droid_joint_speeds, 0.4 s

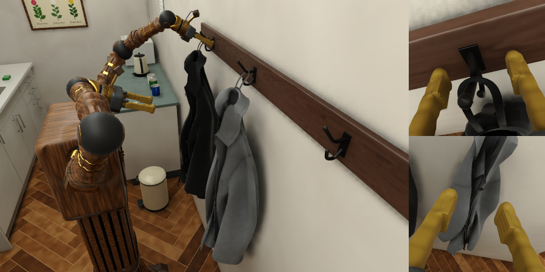R joints 157 40 105 142 -80 -100 103, 272 -131 1602, 93 0 -38, 0 -100 0, 46. L joints 137 43 82 80 83 71 39, 609 281 1679, 87 0 -50, 0 -100 0, 65. Torso joints 679. Camera 213 -944 2003, 24 80 -55, 96 -30 0

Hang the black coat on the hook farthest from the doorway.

[0.00, 0.00, 0.00, 0.00, 0.00, 0.00, 0.00, 0.54, 0.00, 0.00, 0.00, 0.00, 0.00, 0.00, 0.00, 0.44, 0.000]
